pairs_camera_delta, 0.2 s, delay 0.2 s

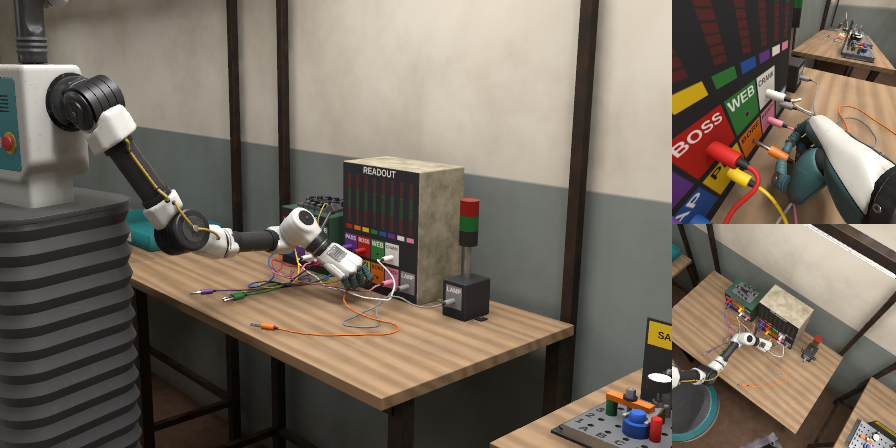R 63 156 1925, 37 75 55, 72 15 -68, 3, tips 20 34 106, 18 57 108, 7 46 63, -10 43 56, -22 42 51. Base. Camera 1435, 0 -98 -21

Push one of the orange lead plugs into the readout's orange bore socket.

position x=+7 y=-2 z=+3 rotation rx=+0.0 ry=+0.1 rz=-0.2 grip=-3 thumb thumb_x=+1 thumb_y=+8 thumb_z=-4 index index_x=+2 index_y=-8 index_z=-5 middle middle_x=+0 middle_y=+0 middle_z=-1 ring ring_x=+0 ring_y=+0 ring_z=+0 little little_x=+0 little_y=+0 little_z=+0 | base forward=+0 left=+0 turn_left=+0.0
